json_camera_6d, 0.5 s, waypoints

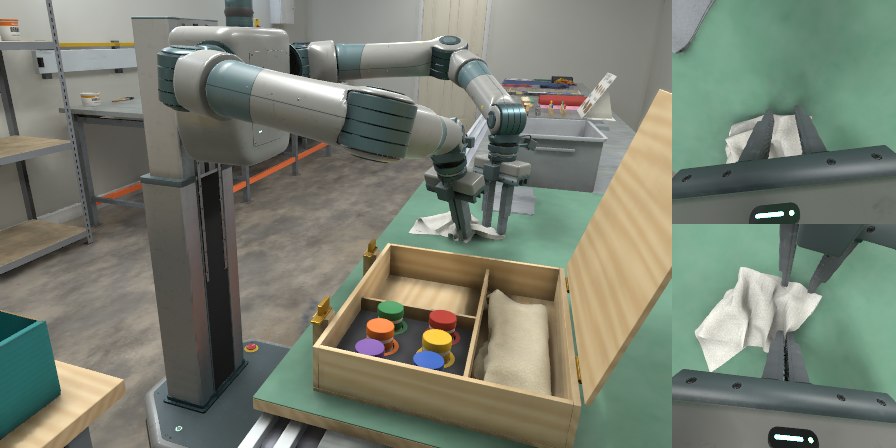R 302 18 1184, 30 77 57, 65 27 -71, 3. L 388 4 1239, 0 94 35, 56 29 -77, 35. Base. Camera 447, 1 -94 -35
{"right": {"position": [0.302, 0.018, 1.184], "rotation": [0.698, -0.582, 0.416, 0.649, 0.269, -0.712], "gripper": 0.003}, "left": {"position": [0.388, 0.004, 1.239], "rotation": [0.826, -0.193, 0.529, 0.563, 0.288, -0.774], "gripper": 0.035}, "base": [0.000, 0.000, 0.000]}

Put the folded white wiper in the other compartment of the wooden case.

{"right": {"position": [0.301, 0.018, 1.184], "rotation": [0.698, -0.582, 0.417, 0.649, 0.267, -0.713], "gripper": 0.002}, "left": {"position": [0.387, 0.010, 1.240], "rotation": [0.827, -0.191, 0.529, 0.563, 0.290, -0.774], "gripper": 0.037}, "base": [0.000, 0.000, 0.000]}
